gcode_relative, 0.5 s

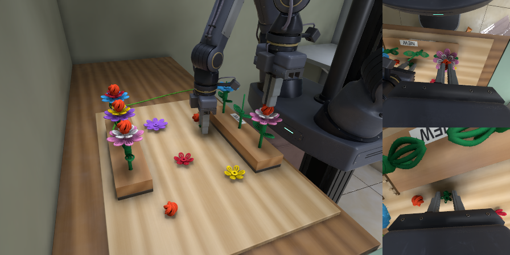R 396 -79 31, 0 0 -100, 21 98 0, 29. L 311 99 192, 1 0 -100, 1 100 0, 6. Base. Camera 681 511 432, -32 -79 -53, -93 37 2

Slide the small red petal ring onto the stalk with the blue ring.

T1 G91 G1 X0.0 Y0.0 Z0.0 A0.0 B0.0 C0.0 S28.2
T2 G91 G1 X73.8 Y-21.6 Z-30.4 A-0.3 B-0.1 C0.0 S58.8
